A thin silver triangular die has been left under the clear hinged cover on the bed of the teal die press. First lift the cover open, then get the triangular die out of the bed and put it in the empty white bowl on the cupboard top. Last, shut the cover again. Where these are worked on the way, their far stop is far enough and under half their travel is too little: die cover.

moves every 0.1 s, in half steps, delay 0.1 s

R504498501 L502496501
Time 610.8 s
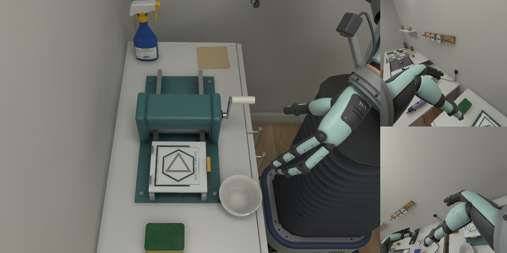C556 R545589375491513401403523512080t513490603i518589604m503590605e566604483 L538604312439576521529498596081t513510603i518411604m503411605e613580265

Lm500501500
Li498500500m500516499
R501496502 Li496500500m500537488
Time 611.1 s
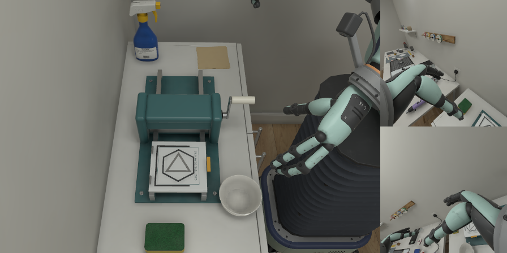C556 R545589375491513401403523512080t513490603i518589604m503590605e566604483 L538604312439576521529498596081t513510603i517411604m503415605e613580265

Li496500500m501547468
Li497500500m502535463
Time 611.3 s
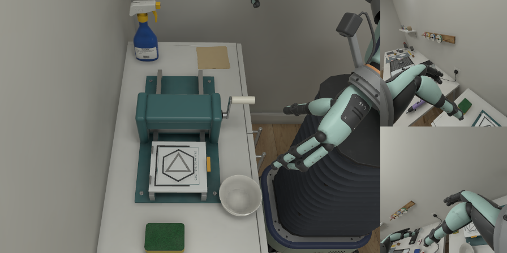C556 R544589375491513401403523512080t513490603i518589604m503590605e566604483 L538604312439576521529498596068t513510603i514411604m504448592e613580265

Lm501515474
Lm501504489
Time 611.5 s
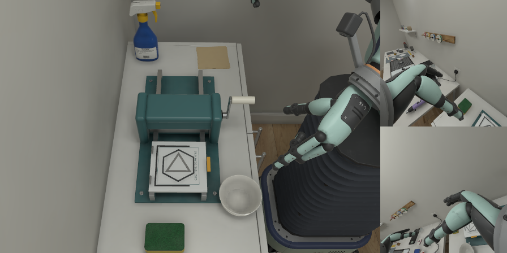C556 R544589375491513401403523512080t513490603i518589604m503590605e566604483 L538604312439576521529498596061t513510603i513411604m505463569e613580265

Lm500501495
Lm500500496
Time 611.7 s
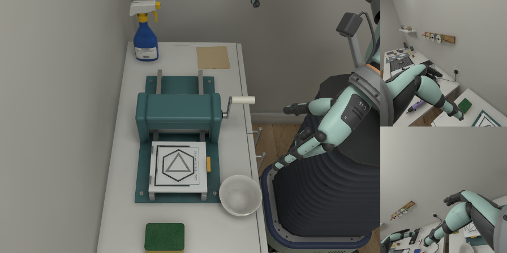C556 R544589375491513401403523512080t513490603i518589604m503590605e566604483 L538604312439576521529498596060t513511603i513411604m505464566e613580265

L503500503
L502506509502502499500
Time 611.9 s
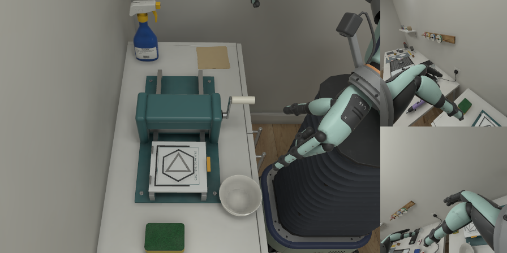C556 R544589375491513401403523512080t513490603i518589604m503590605e566604483 L538604312438576521529498596061t513511603i513411604m505463563e613580265

L499514518506506493500
L497526528511510489500
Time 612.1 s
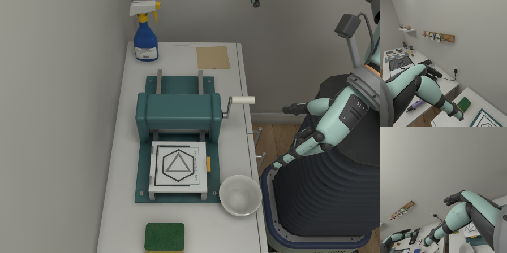C556 R545589375491513401403523512080t513490603i518589604m503590605e566604483 L538606314441577523531495595061t513511603i513411604m505463563e612580265

R502498501 L496540538518512486500
L499552549526514480500
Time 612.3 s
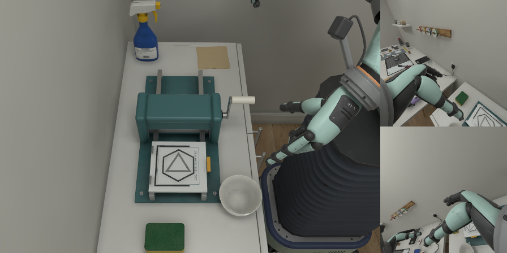C556 R544589375491513401403523512080t513490603i518589604m503590605e566604483 L537611318446578531535487593061t513511603i513411604m505463563e610581265

L504560563533518476500
L510568577543518472500
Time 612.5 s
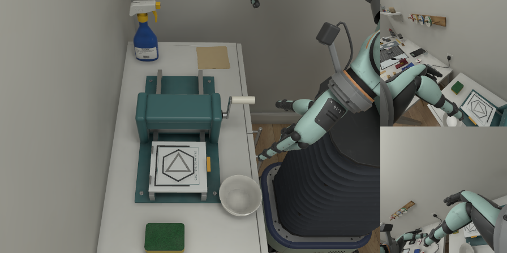C556 R544589375491513401403523512080t513490603i518589604m503590605e566604483 L537618326456578544539473588061t513511603i513411604m505463563e607582266

L518570588553514467500
L525566598563508459500
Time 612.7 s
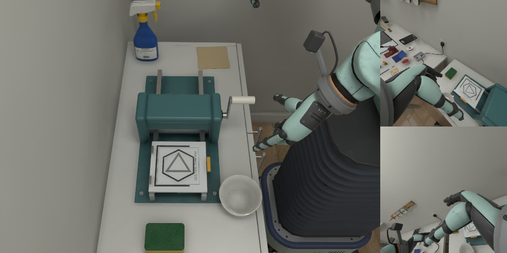C556 R544589375491513401403523512080t513490603i518589604m503590605e566604483 L539626336468573560538452579061t513511603i513411604m505463563e603584266

L533558608573502453500
L536544611583492448500
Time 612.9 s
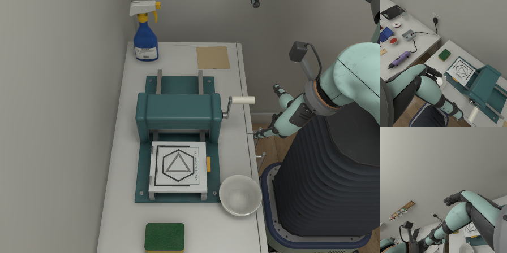C556 R544589375491513401403523512080t513490603i518589604m503590605e566604483 L543632348480559578528427562061t513511603i513411604m505463563e598587267

L535524609591480440500
L522504601595466431500
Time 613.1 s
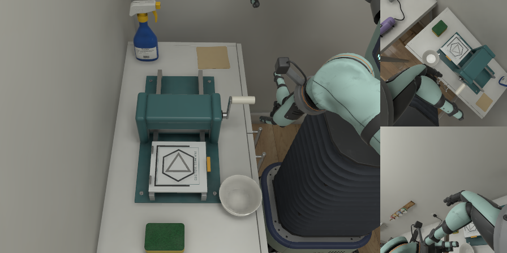C556 R544589375491513401403523512080t513490603i518589604m503590605e566604483 L547635361484534593505407535061t513511603i513411604m505463563e594592267

L501486587598452423500
L475472568597440416500
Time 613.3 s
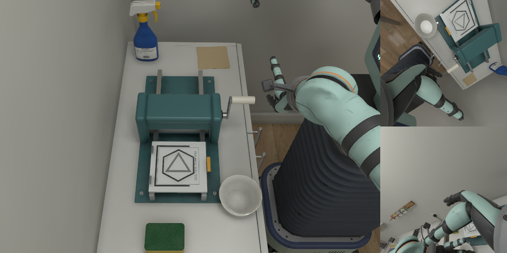C556 R544589375491513401403523512080t513490603i518589604m503590605e566604483 L547633372472505596473404498061t513511603i513411604m505463563e590599267

L450462547594430412500
L432460523591426409500
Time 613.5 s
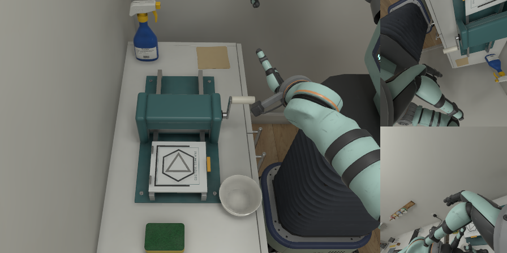C556 R544589375491513401403523512080t513490603i518589604m503590605e566604483 L540628377447487584450426456061t513511603i513411604m505463563e586606267

L421464499590424406500
L419476478586424403500
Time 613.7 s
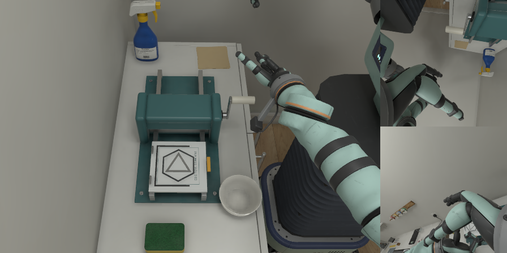C556 R544589375491513401403523512080t513490603i518589604m503590605e566604483 L530625376421487560447465422061t513511603i513411604m505463563e584612267

L423492463583428406500
L434508453580430410500
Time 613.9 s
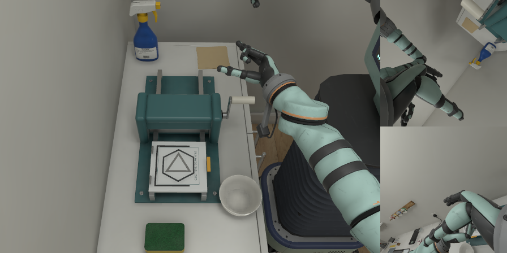C556 R544589375491513401403523512080t513490603i518589604m503590605e566604483 L521624371406505534466509406061t513511603i513411604m505463563e583617267

L447526444577432413500
L460542440571434420500
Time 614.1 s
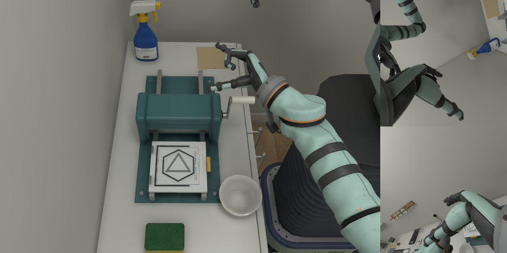C556 R544589375491513401403523512080t513490603i518589604m503590605e566604483 L514628365406530515499543409061t513511603i513411604m505463563e581623268

L475552439564438426500
L489558441558440433500e498554508
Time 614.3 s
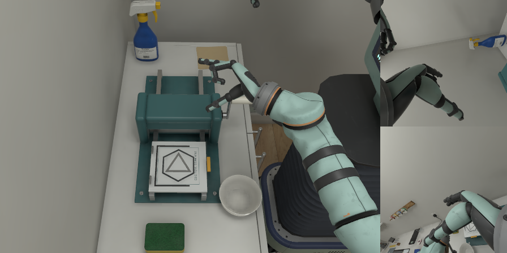C556 R544589375491513401403523512080t513490603i518589604m503590605e566604483 L511635357416554504534558426061t513511603i513411604m505463563e581629268

L502560447550444439500e497554512
L511558451541448447500e500548508
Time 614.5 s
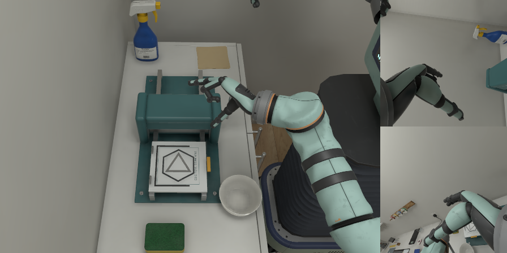C556 R544589375491513401403523512080t513490603i518589604m503590605e566604483 L512643351431572501562559448061t513511603i513411604m505463563e581634269

L518552457533452455500e500540508
L521544462525458461500e502534509
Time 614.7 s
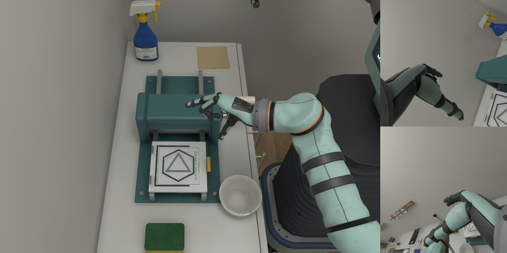C556 R544589375491513401403523512080t513490603i518589604m503590605e566604483 L514649346445583500579552468061t513511603i513411604m505463563e582639270

L521536468519466468500e502528507
L519528474515472475500e500522506
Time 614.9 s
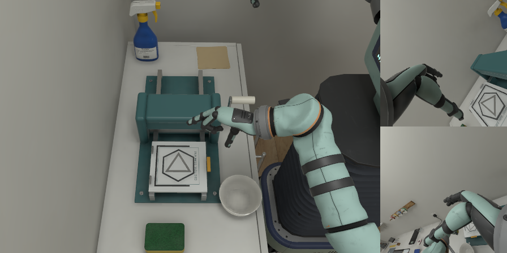C556 R544589375491513401403523512080t513490603i518589604m503590605e566604483 L516654343456590501588543483061t513511603i513411604m505463563e583642270

L515520481510478480500e498518506
L511514489506486487500e500514506
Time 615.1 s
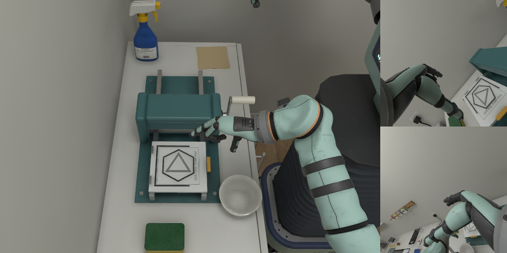C556 R544589375491513401403523512080t513490603i518589604m503590605e566604483 L518657340464593502593536493061t513511603i513411604m505463563e583644270

L508506494503492495500
L505500497501496498500
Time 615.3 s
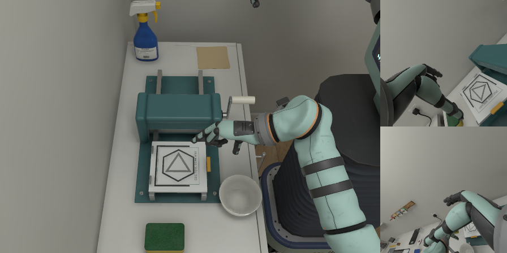C556 R544589375491513401403523512080t513490603i518589604m503590605e566604483 L519658340465594502594535496061t513511603i513411604m505463563e583645271

hold
hold
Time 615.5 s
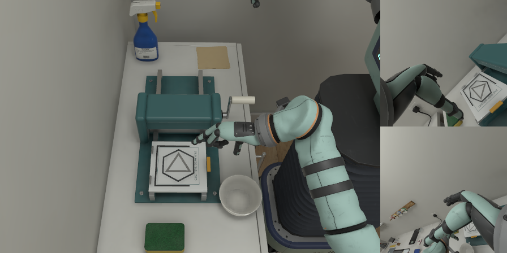C556 R544589375491513401403523512080t513490603i518589604m503590605e566604483 L519658339466594501594534496061t513511603i513411604m505463563e583645271

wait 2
L504494501
L506494502
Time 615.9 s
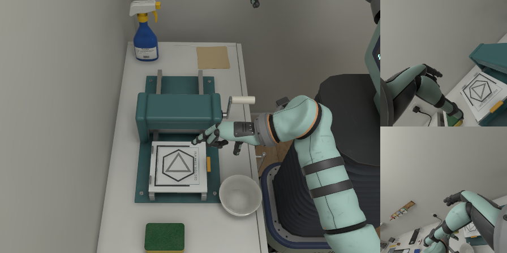C556 R544589375491513401403523512080t513490603i518589604m503590605e566604483 L519658339466594501594534496061t513511603i513411604m505463563e583645271

hold
hold
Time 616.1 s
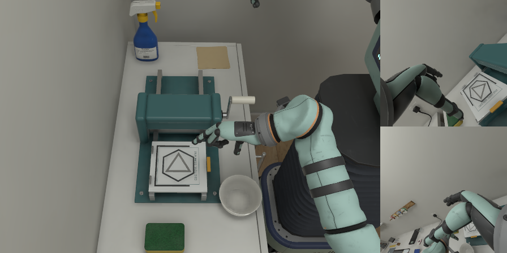C556 R544589375491513401403523512080t513490603i518589604m503590605e566604483 L519658339466594501594534496061t513511603i513411604m505463563e583645271

hold
L501506504t500495501i500505501
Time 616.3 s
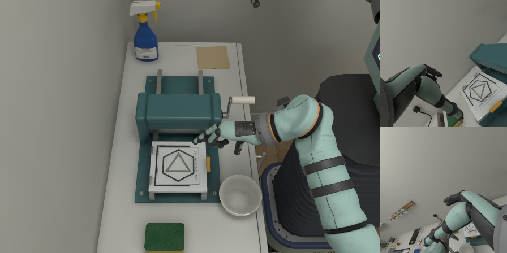C556 R544589375491513401403523512080t513490603i518589604m503590605e566604483 L519658339466594501594534496061t513511603i513411604m505463563e583645271

L502520507499502502500t500491500i500510499
L503542511501506502500t500489495i500513493
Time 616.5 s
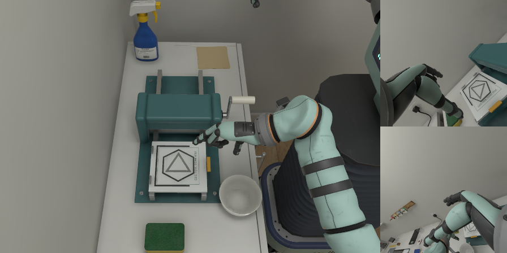C556 R544589375491513401403523512080t513490603i518589604m503590605e566604483 L519660340465594501594535496053t513506604i513417605m505463563e583646271

L502560517501508504500t500487489i500513487
L501572521500510506500t500489488i500509489
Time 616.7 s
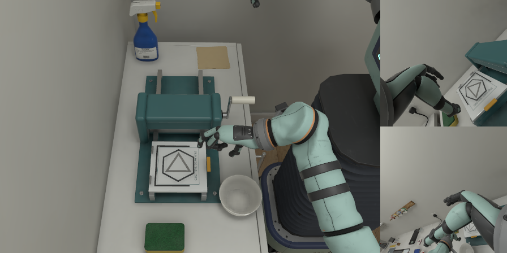C556 R544589375491513401403523512080t513490603i518589604m503590605e566604483 L519667342464593503593536493039t513497600i513427598m505463563e585651271

L500582523500510506500t500493498i500504499m500500499
L502584523502510507500t500500497i500500498
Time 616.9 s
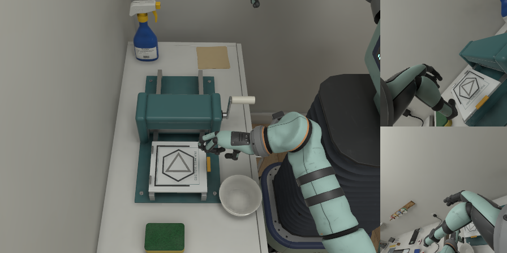C556 R544589375491513401403523512080t513490603i518589604m503590605e566604483 L519676344462593504592538489031t513491594i513431594m505463563e588657273

L502584523502510507500t500498498i500500499e523542508
L501584521500510506500t500491498i501509497m500500498e518536509
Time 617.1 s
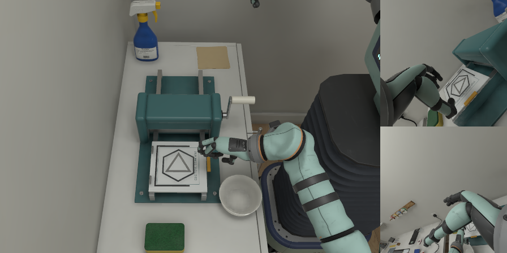C556 R544589375491513401403523512080t513490603i518589604m503590605e566604483 L518689348460591507590541485030t513490593i513431593m505463562e590662274

L499580520500510506500t500501499i500500499m500500501
L487560519501508504500t500498498i500501499m500500501
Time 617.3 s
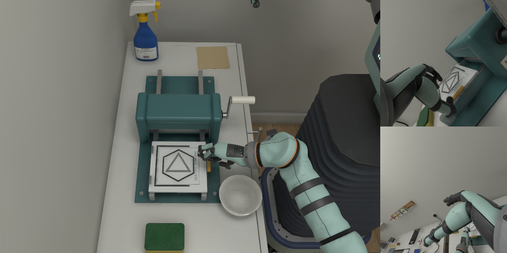C556 R544589375491513401403523512080t513490603i518589604m503590605e566604483 L518697350458591508589542482027t513488593i513434592m505463562e592666275

L475536516501506504500t500503498i500496500
L474516514i500498500
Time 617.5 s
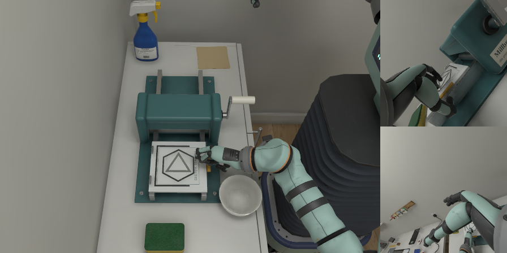C556 R544589375491513401403523512080t513490603i518589604m503590605e566604483 L515700351457590509588544481027t513488591i513433592m505463562e591668277

L477500508
L487484503
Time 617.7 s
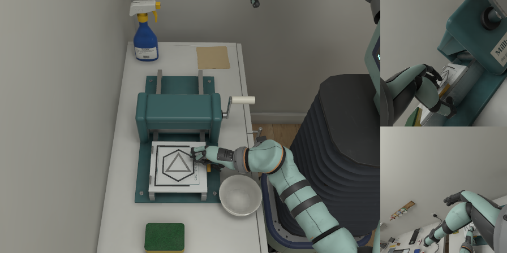C556 R544589375491513401403523512080t513490603i518589604m503590605e566604483 L512701352457590509588544481029t513489591i513432592m505463562e590668279

L496470501
L494456498501500498500e481474495
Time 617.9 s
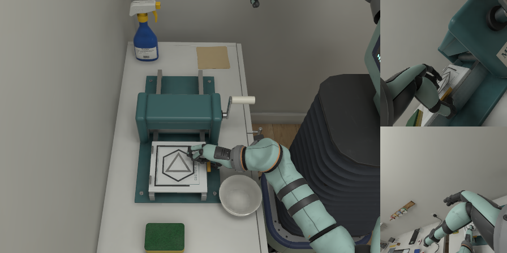C556 R544589375491513401403523512080t513490603i518589604m503590605e566604483 L511698352457590509588544481030t513490591i513432592m505463562e589667279

L490442499e474466495
L479428501501498498500e469462500
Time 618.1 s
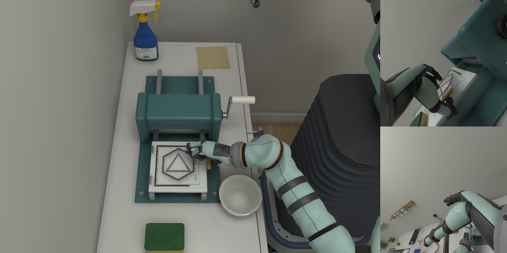C556 R545589375491513401403523512080t513490603i518589604m503590605e566604483 L510692352458590510588543481030t513490591i513432592m505463562e586663278

L469418500499496498500e461458506
L457416499499490498500e454458517
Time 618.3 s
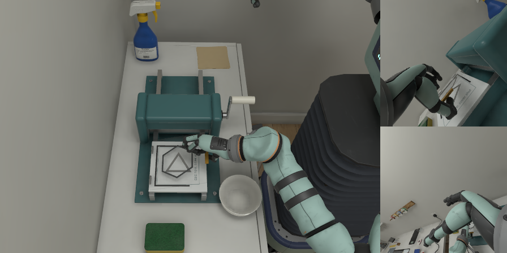C556 R545589375491513401403523512080t513490603i518589604m503590605e566604483 L507684352459591509589542482030t513490591i513432592m505463562e582659279

L445418496499484496500t499500500i499501499
L435424495499480496500t500497500i500504499m500500499
